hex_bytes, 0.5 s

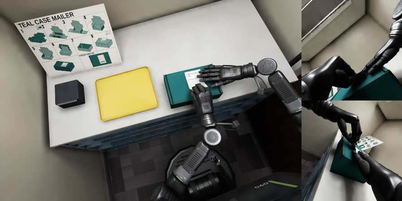R 239 825 359, -36 93 3, -93 -36 5, 33, tips 55 104 75, 27 148 92, 5 157 98, -18 148 94, -40 124 84. L 144 742 305, -15 56 81, 10 83 -55, 0, tips 15 -40 124, 21 -50 126, 4 -51 125, -12 -47 121, -28 -49 110. Base. Camera 1704, -10 94 32, 99 10 0

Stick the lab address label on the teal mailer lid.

800800800800800800D198008008008037E182A7EF7D78318017E481D8017F280D800800800800800800FEB7EC86682B8077CD81A7FC7DD80C7F87F2805800800800800800800
